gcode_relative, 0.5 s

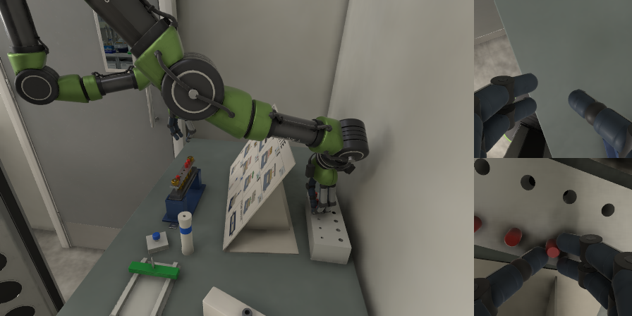R 597 -423 73, -1 -3 -100, -37 -93 3, 6, tips 0 -13 145, 12 12 146, -12 10 146. L 465 109 120, 11 13 -99, 37 -93 -8, 26, tips 0 22 145, 12 -21 147, -12 -21 147. Base. Camera 68 -754 533, 53 70 -47, 80 -60 2

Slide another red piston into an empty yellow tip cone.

T1 G91 G1 X-3.5 Y11.3 Z102.1 A0.1 B-1.7 C0.0 S3.5
T2 G91 G1 X0.0 Y0.0 Z0.0 A0.0 B0.0 C0.0 S26.0
